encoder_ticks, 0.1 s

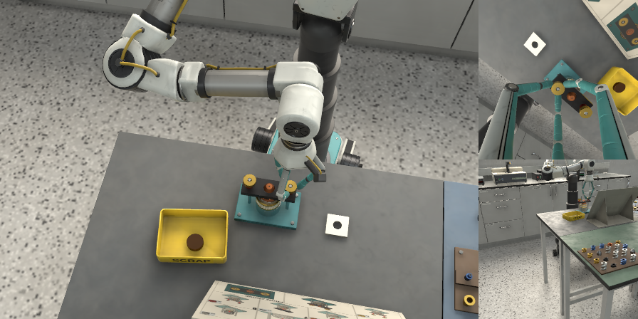R joints 53 23 -83 127 57 -103 165, 362 39 912, 0 1 -100, 39 -92 -1, 24, tips 0 -19 199, 16 9 199, -16 9 199. Torso joints 467. Base. Camera 937 137 2065, -46 -17 -87, -34 94 -1
2653,2305,1105,3493,2700,876,3927,24,0,-19,199,16,9,199,-16,9,199,467,0,0,2048

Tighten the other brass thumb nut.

2656,2306,1102,3494,2703,879,3907,11,0,-20,199,17,9,199,-16,10,199,467,0,0,2048
